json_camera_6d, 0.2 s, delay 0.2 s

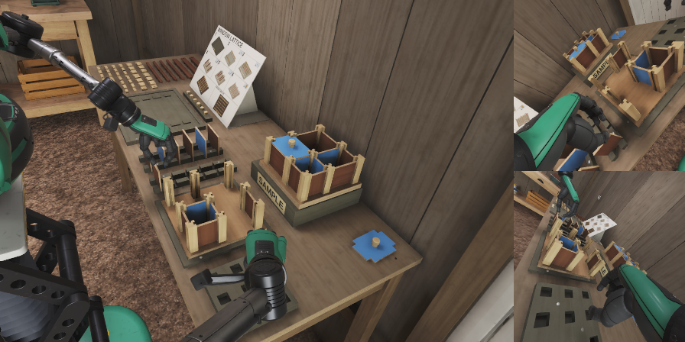R -5 188 725, -5 53 85, 3 -85 53, 19, tips 15 23 125, 15 71 125, 6 43 74, -10 41 66, -21 39 59. L -269 -30 961, -6 79 61, -98 8 -19, 17, tips 15 -31 124, 24 -63 125, 7 -63 125, -10 -41 65, -21 -39 60. Base. Camera 703, 6 -79 -61
{"right": {"position": [-0.005, 0.188, 0.725], "rotation": [-0.998, -0.050, -0.023, 0.031, -0.847, 0.531], "gripper": 0.019, "thumb": [0.015, 0.023, 0.125], "index": [0.015, 0.071, 0.125], "middle": [0.006, 0.043, 0.074], "ring": [-0.010, 0.041, 0.066], "little": [-0.021, 0.039, 0.059]}, "left": {"position": [-0.269, -0.030, 0.961], "rotation": [0.200, 0.612, -0.765, -0.978, 0.077, -0.194], "gripper": 0.017, "thumb": [0.015, -0.031, 0.124], "index": [0.024, -0.063, 0.125], "middle": [0.007, -0.063, 0.125], "ring": [-0.010, -0.041, 0.065], "little": [-0.021, -0.039, 0.060]}, "base": [0.000, 0.000, 0.000]}

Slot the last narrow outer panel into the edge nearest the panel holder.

{"right": {"position": [-0.004, 0.188, 0.725], "rotation": [-0.998, -0.050, -0.023, 0.031, -0.847, 0.531], "gripper": 0.019, "thumb": [0.015, 0.023, 0.125], "index": [0.015, 0.071, 0.125], "middle": [0.006, 0.044, 0.075], "ring": [-0.010, 0.041, 0.066], "little": [-0.022, 0.040, 0.059]}, "left": {"position": [-0.290, -0.037, 0.987], "rotation": [0.434, 0.571, -0.697, -0.899, 0.220, -0.379], "gripper": 0.018, "thumb": [0.014, -0.031, 0.124], "index": [0.024, -0.062, 0.125], "middle": [0.007, -0.063, 0.125], "ring": [-0.010, -0.041, 0.065], "little": [-0.021, -0.039, 0.060]}, "base": [0.000, 0.000, 0.000]}
